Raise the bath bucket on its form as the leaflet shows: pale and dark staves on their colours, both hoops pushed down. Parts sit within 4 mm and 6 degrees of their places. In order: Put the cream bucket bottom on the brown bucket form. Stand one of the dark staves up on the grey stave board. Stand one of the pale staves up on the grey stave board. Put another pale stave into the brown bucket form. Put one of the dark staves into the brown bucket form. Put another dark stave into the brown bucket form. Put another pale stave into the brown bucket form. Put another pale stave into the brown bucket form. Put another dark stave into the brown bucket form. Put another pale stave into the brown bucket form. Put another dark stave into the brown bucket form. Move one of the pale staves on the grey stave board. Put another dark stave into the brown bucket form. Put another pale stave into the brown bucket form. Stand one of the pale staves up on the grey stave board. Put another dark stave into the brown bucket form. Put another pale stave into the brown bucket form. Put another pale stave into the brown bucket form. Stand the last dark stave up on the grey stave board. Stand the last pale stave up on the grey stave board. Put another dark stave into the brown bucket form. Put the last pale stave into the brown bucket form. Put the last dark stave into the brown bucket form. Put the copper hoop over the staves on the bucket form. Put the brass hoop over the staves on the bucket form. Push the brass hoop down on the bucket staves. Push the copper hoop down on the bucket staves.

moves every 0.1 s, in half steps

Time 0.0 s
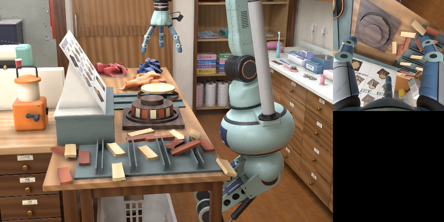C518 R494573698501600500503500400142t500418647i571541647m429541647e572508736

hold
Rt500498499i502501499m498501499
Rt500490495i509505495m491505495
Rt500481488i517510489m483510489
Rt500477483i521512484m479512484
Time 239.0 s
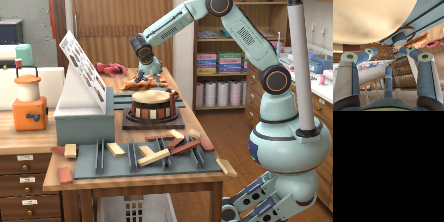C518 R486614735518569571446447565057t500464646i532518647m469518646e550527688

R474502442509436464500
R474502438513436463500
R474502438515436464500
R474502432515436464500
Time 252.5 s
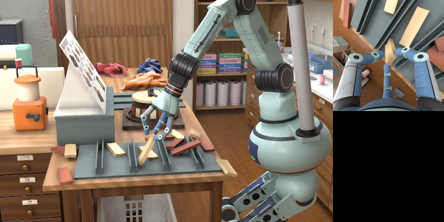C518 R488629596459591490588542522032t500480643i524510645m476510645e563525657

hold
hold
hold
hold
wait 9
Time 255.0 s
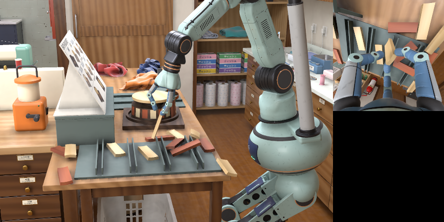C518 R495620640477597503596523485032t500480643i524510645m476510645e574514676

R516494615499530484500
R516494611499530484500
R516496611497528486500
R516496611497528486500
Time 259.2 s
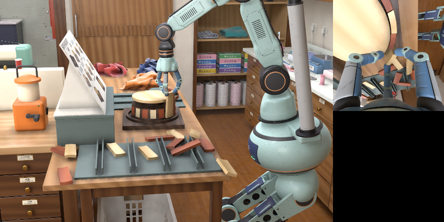C518 R502621702506600497577494437032t500480643i524510645m476510645e572514689

R500508500
R502508500
R500508500
R500508500
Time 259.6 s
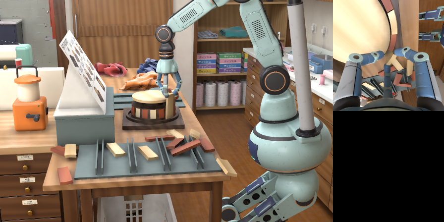C518 R502622702506600497577494437032t500480643i524510645m476510645e571515689

R500508500
R502508500
R500506500
R500506500
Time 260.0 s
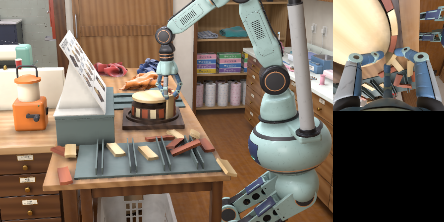C518 R502624702506600497577494437032t500480643i524510645m476510645e571515689

R500506500
R500500500
hold
hold
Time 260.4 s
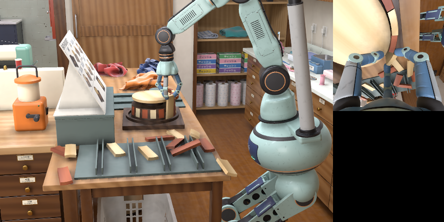C518 R502624702506600497577494437032t500480643i524510645m476510645e571515689

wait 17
R498500502
R495500505t500502499i487496495m513496495
R495500505t500498500i491499497m508499497
R496500503t500491502i500504500m500504500
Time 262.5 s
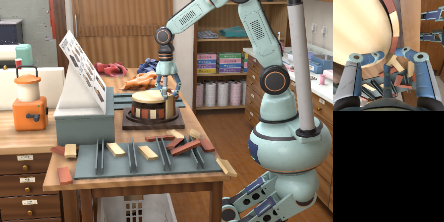C518 R501624702506600497577494437031t500480643i524510645m476509645e570515690

Rt500485504i506507502m494507502
R498500502i507507502m494508502
Ri506505501m494507501
R500498500i502502500m497503500
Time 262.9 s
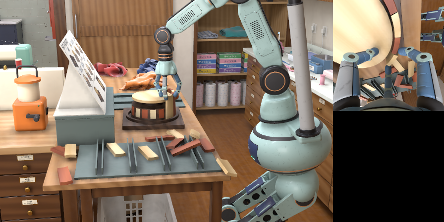C518 R501624703506600497577494437053t500466647i530517647m470517647e570515690

R500492500t500499500m499501500
R500486500
R500474500
R499464494500504500500t500494500i505503500m495502500
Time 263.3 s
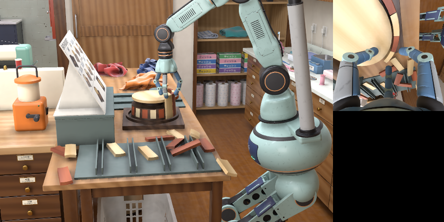C518 R501621703506600497577494437055t500465647i530518647m469518647e571515690

R491460473500516500500t500482500i515509500m485508500
R478464449500532502500t500471500i525514500m475514500
R463470424503550504500t500465500i531518500m469518500
R453474405503564504500t500473499i525514499m475515499
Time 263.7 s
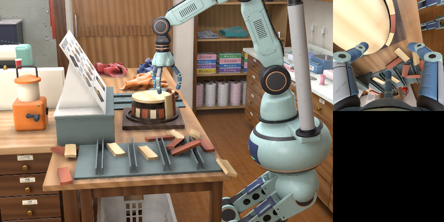C518 R496613693504600498561496421110t500436647i554531648m446531648e573514687

R449482396503568504500t500487500
R449492394503568504500t500494500
R449498394502570502500t500496500m498501500
R449500394502570502500
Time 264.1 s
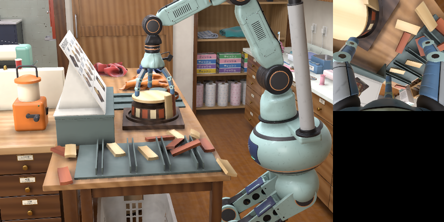C518 R485611670501600500514500401142t500420647i568539646m431540646e565518682

R449500394502568502500t500500499
R449502396504568501500
R453520405504568499500t500501500
R456544413504570499500
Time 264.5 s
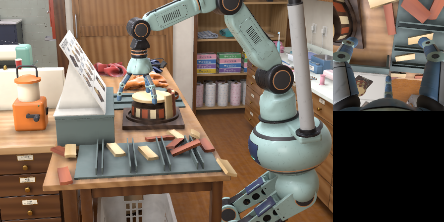C518 R474612648503600504464505407142t500420646i568539646m431540647e552527673

R460570422502570500500
R466586431502568498500
R467594437502568498500
R470590441502564498500
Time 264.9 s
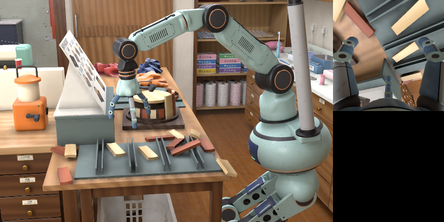C518 R466629632507600505422509438142t500420647i568539646m431540647e539542662

R477570458502548498500
R488544478500528500500
R495524493498512500500
R498510498
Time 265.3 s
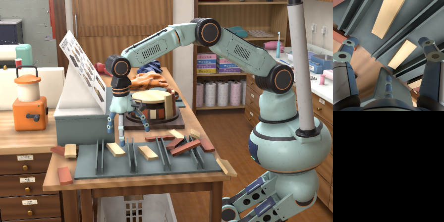C518 R463640626510599504410510459142t500420647i568539646m431540647e533552658

hold
hold
hold
hold
R498504500
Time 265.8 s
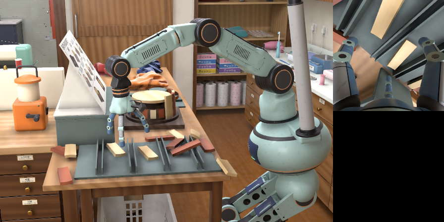C518 R463640626510599504410510459142t500420647i568539646m431540647e533552658

R498510502
R498512502
R498510500
R498510500
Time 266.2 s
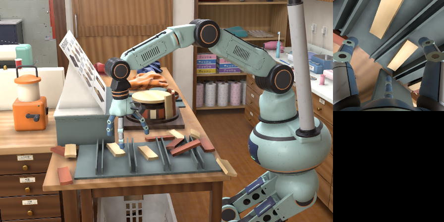C518 R463642626510599504410510458142t500420647i568539646m431540647e532553658

R498512500
R498512500
R498510500
R498510502
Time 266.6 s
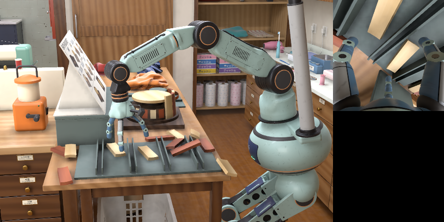C518 R462645626510599504410510458142t500420647i568539646m431540647e532554658

R498512502
R500512500
R500510498
R500510500
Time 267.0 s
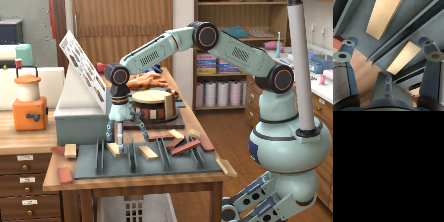C518 R462647626510599504410510458142t500420647i568539646m431540647e531555658

R500510500
R500508500
R500508500
R500506500
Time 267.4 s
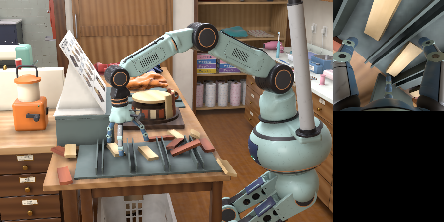C518 R462649627510599504410510458142t500420647i568539646m431540647e531556657

R500506500
R500506500
R500506500
R500506500
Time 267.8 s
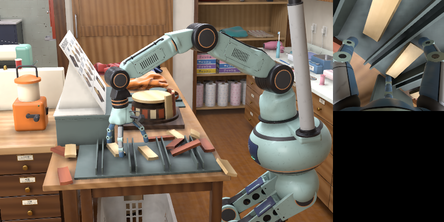C518 R462650626510599504410510458142t500420647i568539646m431540647e530557657

R500506500
R500506500
R500506500
R500500500
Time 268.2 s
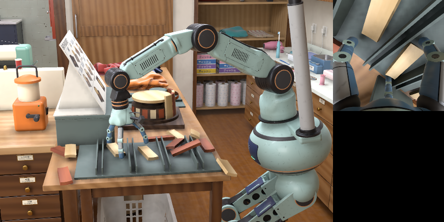C518 R462651626509600504410510459142t500420647i568539646m431540647e530557657

hold
hold
hold
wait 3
R500498500t500506500i494497500m505497500
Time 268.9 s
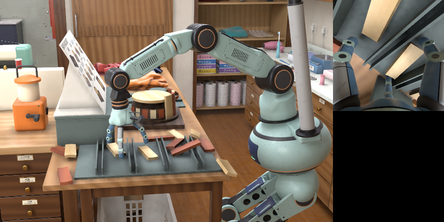C518 R462651626509599504410510458142t500420647i568539646m431540647e530557657

Rt500512500i489494500m510494500
Rt500511500i490494500m510494500
Rt500508500i496498500m508495500
Rt500498501i497499501m502500501
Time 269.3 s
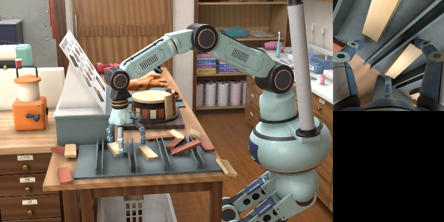C518 R462651626510599504410510458122t500433647i562534646m439534646e530557657

Rt500497501i492497502m507498502
Rt500502502i486493503m512495503
Rt500506501i485492502m515493502
Ri485494502
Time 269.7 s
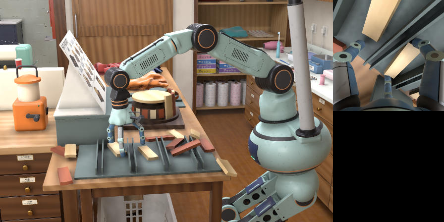C518 R462651626509599504410510458118t500435649i560530647m438532647e530557657

hold
Rm514496502
hold
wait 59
R500494500
